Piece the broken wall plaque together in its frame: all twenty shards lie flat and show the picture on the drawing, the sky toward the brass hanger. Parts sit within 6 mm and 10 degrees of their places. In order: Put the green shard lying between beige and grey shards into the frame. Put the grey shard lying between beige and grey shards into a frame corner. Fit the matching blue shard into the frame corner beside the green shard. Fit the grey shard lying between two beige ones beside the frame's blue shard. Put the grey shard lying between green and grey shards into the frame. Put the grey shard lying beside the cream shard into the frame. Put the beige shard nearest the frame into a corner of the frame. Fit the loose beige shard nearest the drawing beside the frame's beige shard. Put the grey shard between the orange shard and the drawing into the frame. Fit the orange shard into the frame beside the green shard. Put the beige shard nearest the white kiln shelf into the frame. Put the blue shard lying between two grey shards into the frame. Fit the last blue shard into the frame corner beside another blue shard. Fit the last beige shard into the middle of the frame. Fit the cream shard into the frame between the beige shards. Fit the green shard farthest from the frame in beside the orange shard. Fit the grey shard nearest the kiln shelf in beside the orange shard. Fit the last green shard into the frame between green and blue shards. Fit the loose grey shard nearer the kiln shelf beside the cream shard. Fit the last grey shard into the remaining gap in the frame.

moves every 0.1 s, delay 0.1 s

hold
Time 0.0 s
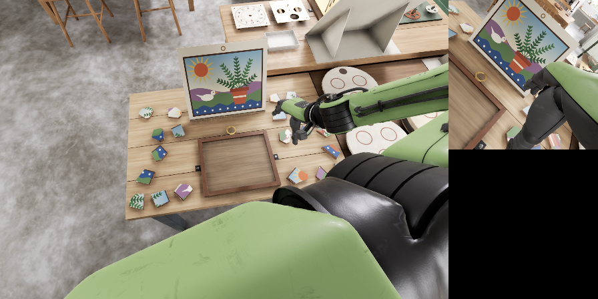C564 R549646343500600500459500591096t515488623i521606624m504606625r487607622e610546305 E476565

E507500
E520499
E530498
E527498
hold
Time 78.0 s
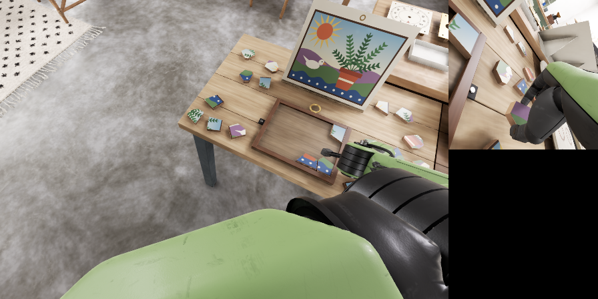C563 R614655314541589481570482569022t515521624i515571625m506545563r490543556e618579256 E483564

B473498573
B475498566
R500500500 B478498558
B482499549
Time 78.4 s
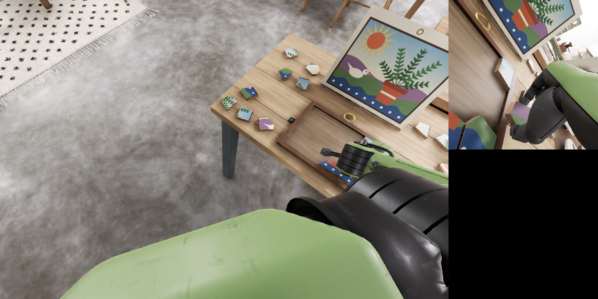C563 R613655314541589481570482569022t515521624i515571625m506545563r490543556e618580256 E483564

R500500500 B486499536
R501500500 B491499524
B495499512
R500500499
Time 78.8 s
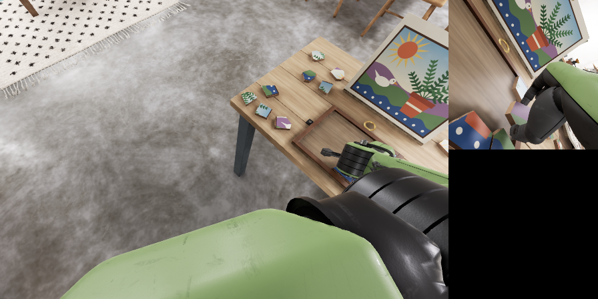C563 R614655314542589481570482569022t515521624i515571625m506545563r490543556e618579257 E483564

hold
hold
R500500500
hold
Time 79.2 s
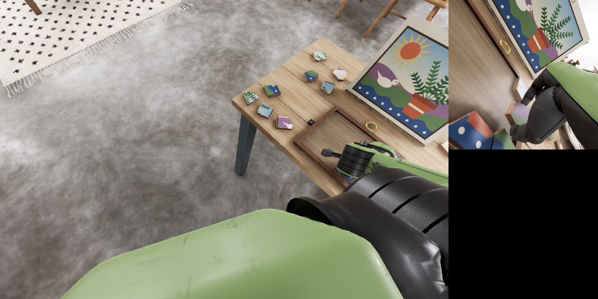C563 R614655313541589481570482569022t515521624i515571625m506545563r490543556e619579256 E483564

hold
R503504498500502500500 B500500500
R506508497500503500500
hold
R501502499500501500500
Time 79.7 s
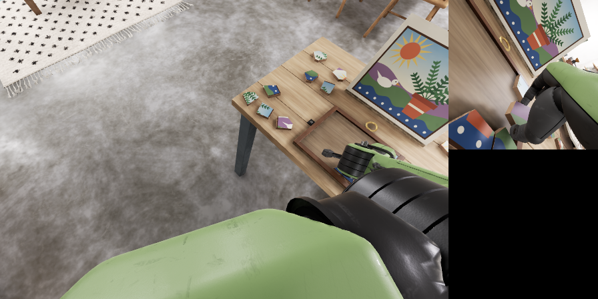C563 R615657313541589480572482568022t515521624i515571625m506545563r490543556e618580255 E483564

hold
hold
hold
R500500499
R500500498
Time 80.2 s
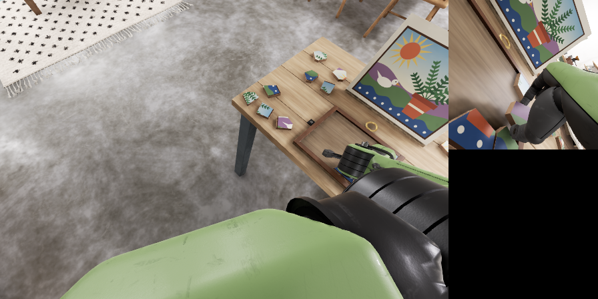C563 R615657312540589480572483567022t515521624i515571625m506545563r490543556e618581255 E483564

R500500497
hold
hold
hold
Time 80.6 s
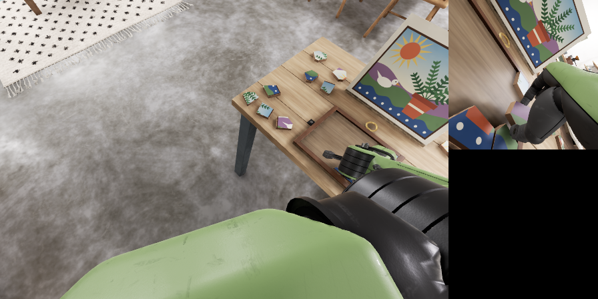C563 R615658312540589480572483567022t515521624i515571625m506545563r490543556e618580255 E483564

R500500499502500501500
R500500498
R500500498502500501500
Rt500509499i501491498
Rt500503500i500497500
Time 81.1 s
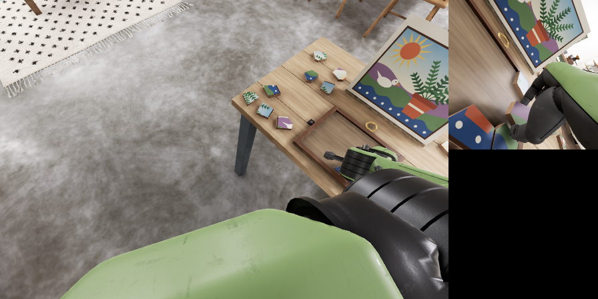C563 R616658311539590482572482566022t515521624i515571625m506545563r490543556e619578255 E483564

Rt500499500i500501500
Rt500498500i500502500
Rt500497500i500503500
Ri500503500
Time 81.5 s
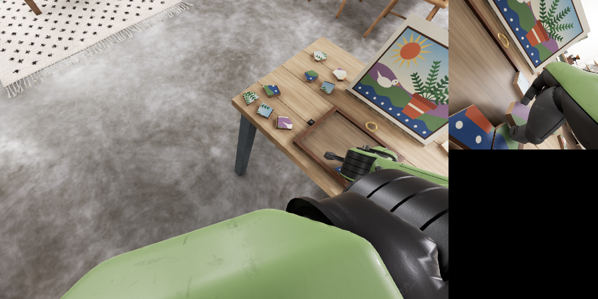C563 R615658311539590482573482566025t515519624i515573626m506545563r490543556e619578255 E483564

Ri500503500m500499504r500499504
Rm500498507r500498506
Rm500498507r500497507
R500500500m500500506r500499505
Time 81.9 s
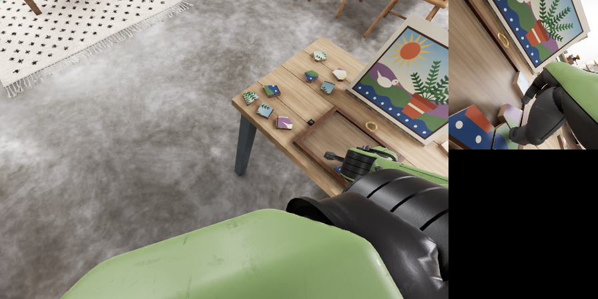C563 R615658311539590482573482566027t515517624i515576626m506544566r490542559e619578255 E483564

Rm500500505r500500504
hold
Rr500500502
hold
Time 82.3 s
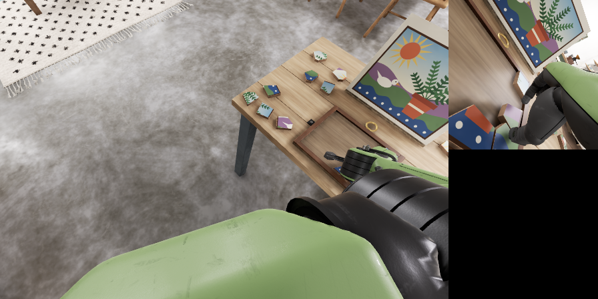C563 R616658311539590482573482566027t515517624i515576625m506543574r490540566e619578255 E483564

hold
R496500500496494500500
R492501500493488501500
R487501501491484502500
R483502501492483503500
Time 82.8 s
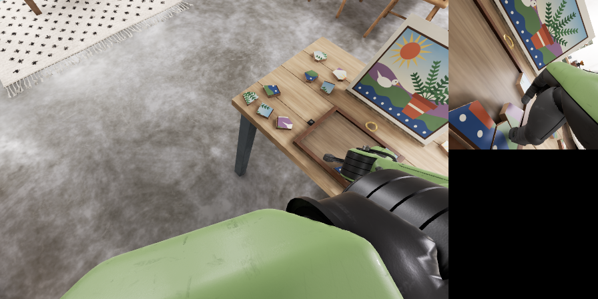C563 R614658311540589481567486573027t515517624i515576625m506543574r490540566e620577256 E483564

R484502501493485503500
R489502501494487502500
R496503500490482499500
R501504498485475496500
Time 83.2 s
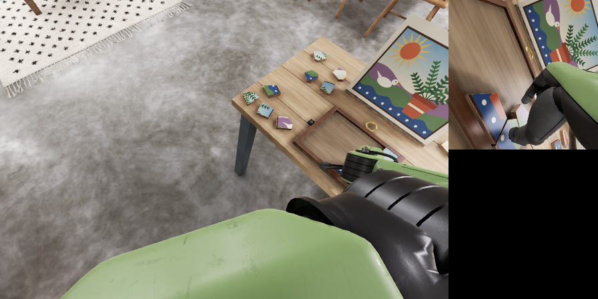C563 R608658312542589480550496587027t515517624i515576625m506543574r490540566e621574257 E483564

R504505498483472494500
R504505498485475494500
R503503498491485497500
R502501497497495499500
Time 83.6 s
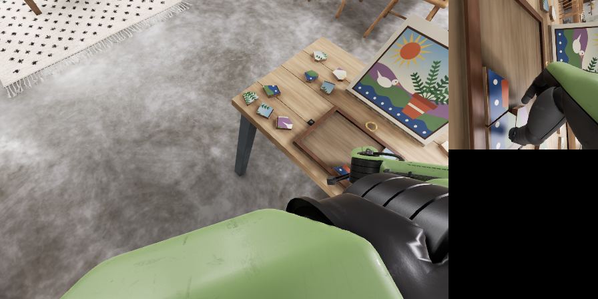C563 R610660311556581479516514598027t515517624i515576625m506543574r490540566e623566263 E483564

R501500496
R501500496500502500500
R501500496
R501500496500502500500
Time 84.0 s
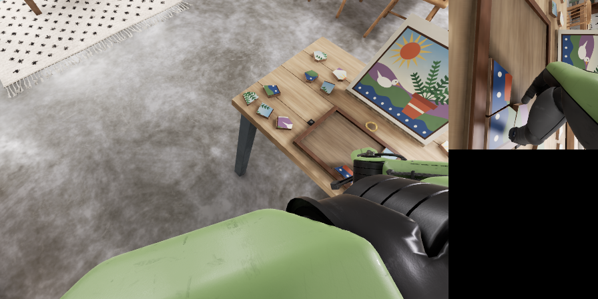C563 R611660310557579479512517598027t515517624i515576625m506543574r490540566e623563265 E483564

R500500496
R500500496500501500500
R500500497500501500500
hold
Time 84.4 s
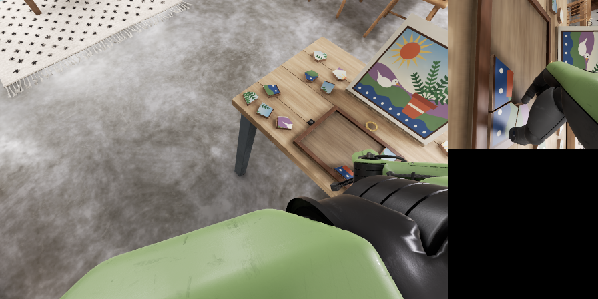C563 R611660308557579478514517598027t515517624i515576625m506543574r490540566e623562266 E483564

R500500500
hold
hold
R500498500
R500497500
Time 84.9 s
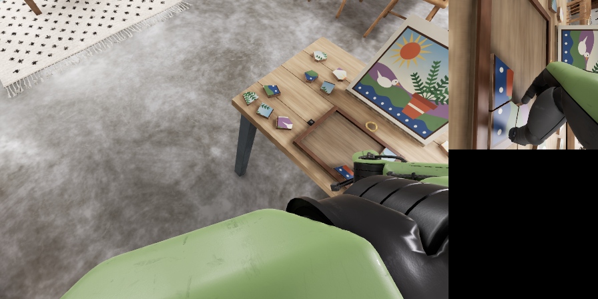C563 R611660308557579478514517598027t515517624i515576625m506543574r490540566e623563266 E483564

R500495500501500500500
R499495501501500500500t500496500i500504500
R498494505502499500500t500492500i500508500
R497494507503500500500
